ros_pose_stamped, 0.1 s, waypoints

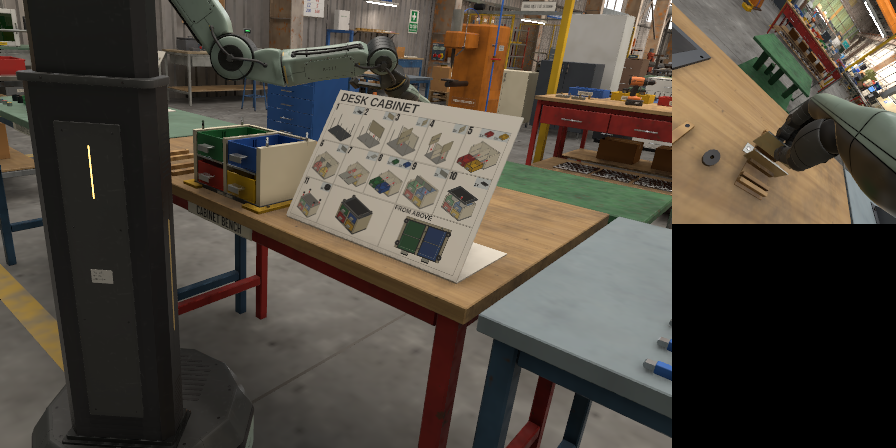R 181 -678 977, -5 -15 -99, 75 -65 6, 0, tips 20 48 148, 31 65 150, 8 65 150, -14 51 67. Base. Camera -1167 -492 1233, 94 0 -34, 2 -100 6
pose: {position: {x: 0.1806, y: -0.6776, z: 0.9772}, orientation: {x: 0.907, y: 0.412, z: -0.055, w: 0.060}}
gripper: {position: 0.0000}
thumb: {thumb_x: 0.0197, thumb_y: 0.0475, thumb_z: 0.1482}
index: {index_x: 0.0309, index_y: 0.0648, index_z: 0.1496}
middle: {middle_x: 0.0084, middle_y: 0.0648, middle_z: 0.1496}
ring: {ring_x: -0.0136, ring_y: 0.0514, ring_z: 0.0671}
base: {forward: 0.0000, left: 0.0000, turn_left: 0.000}

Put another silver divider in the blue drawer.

pose: {position: {x: 0.1550, y: -0.6216, z: 1.0019}, orientation: {x: 0.909, y: 0.410, z: -0.052, w: 0.048}}
thumb: {thumb_x: 0.0207, thumb_y: 0.0595, thumb_z: 0.1443}
index: {index_x: 0.0296, index_y: 0.0590, index_z: 0.1476}
middle: {middle_x: 0.0074, middle_y: 0.0600, middle_z: 0.1472}
ring: {ring_x: -0.0136, ring_y: 0.0514, ring_z: 0.0669}
base: {forward: 0.0001, left: 0.0000, turn_left: -0.001}
